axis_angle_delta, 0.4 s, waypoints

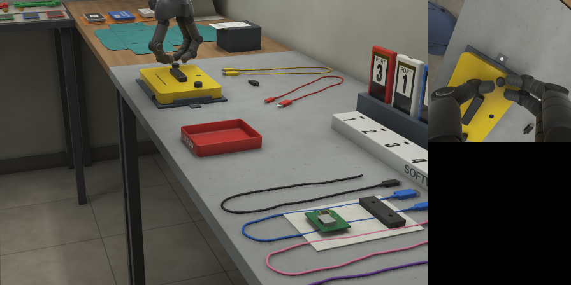R 667 -446 900, -1 0 -100, 95 -30 -1, 17, tips 0 -20 159, 15 19 160, -15 19 160. Base. Camera -637 -1195 1278, 83 41 -37, 44 -90 -1

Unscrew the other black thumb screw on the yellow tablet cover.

position: -0.1 0.2 -1.2; rotation: -0.04 -0.44 0.90 0.3; gripper: 0.5; thumb: 0.0 0.2 -0.1; index: 0.0 -0.9 0.0; middle: 0.0 -0.9 0.0
base: 0.0 0.0 0.0
